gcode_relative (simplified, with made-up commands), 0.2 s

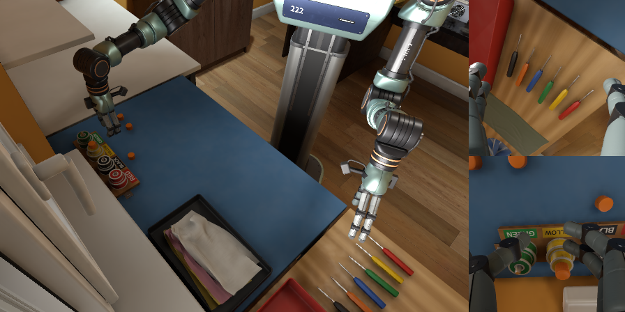R 468 -551 85, 6 -4 -100, 44 90 -1, 37, tips 0 -28 146, 12 26 146, -12 26 146. L 534 235 165, 40 0 -92, -92 0 -40, 126, tips 0 75 145, 12 -74 147, -12 -74 147. Base. Camera 1006 56 837, -61 -19 -77, -36 93 5

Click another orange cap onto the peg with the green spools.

T1 G91 G1 X-20.9 Y-1.0 Z-12.7 A-0.5 B-1.1 C-8.1 S36.5
T2 G91 G1 X0.3 Y0.1 Z-0.2
